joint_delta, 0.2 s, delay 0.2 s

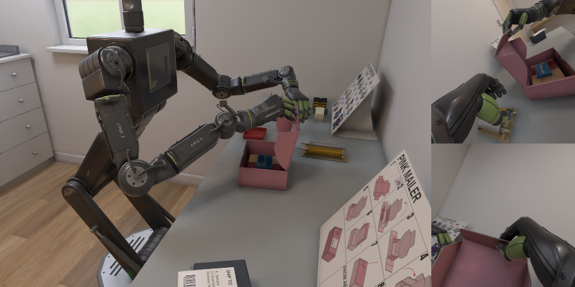R joints 28 26 -45 112 -15 -20 69, 528 24 241, 58 68 -45, 55 8 83, 0, tips 20 44 122, 21 56 127, 3 56 126, -13 55 124, -29 54 111. L joints 33 38 -10 78 92 -78 -55, 531 261 130, 10 -38 -92, -47 80 -37, 37, tips 15 -21 124, 21 -73 125, 4 -73 125, -13 -73 121, -27 -75 109. Torso joints 421. Base. Camera 617 -973 590, -29 86 -42, 95 31 -1

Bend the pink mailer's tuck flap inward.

R419443558448406610483500t498511496i499486495m501492496r501493497l501495498 L501500500499500500500501t500500500i500500500m500500500r500500500l500501501 B500500500
